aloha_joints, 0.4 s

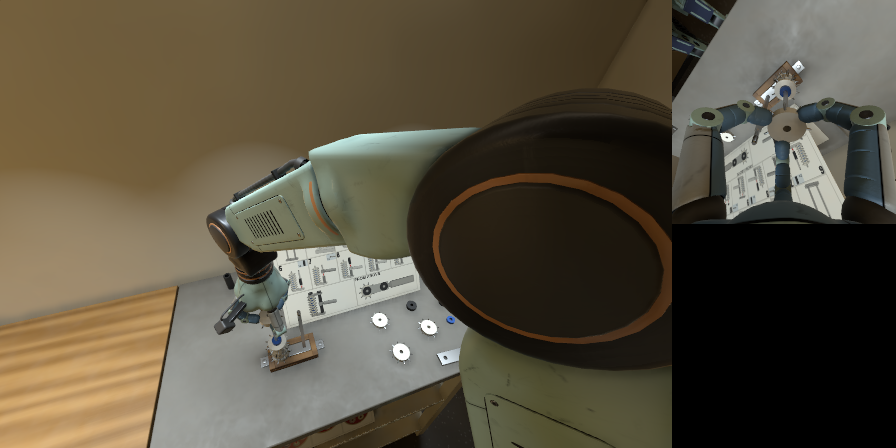R joints -31 12 106 -5 56 16, 372 226 1044, -1 0 -100, 95 31 -1, 35, tips 0 -23 132, 24 11 132, -24 12 132. Torso joints 273. Base. Camera 54 184 1534, 74 -24 -63, -30 -95 0
[-0.547, 0.201, 1.858, -0.084, 0.971, 0.278, 0.24, 0.000, -0.023, 0.132, 0.024, 0.011, 0.132, -0.024, 0.012, 0.132, 0.273, 0.000, 0.000, 0.000]

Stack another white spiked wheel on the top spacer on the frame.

[-0.542, 0.229, 1.890, -0.087, 0.910, 0.279, 0.14, 0.000, -0.017, 0.129, 0.011, 0.006, 0.126, -0.012, 0.007, 0.126, 0.273, 0.000, 0.000, 0.000]
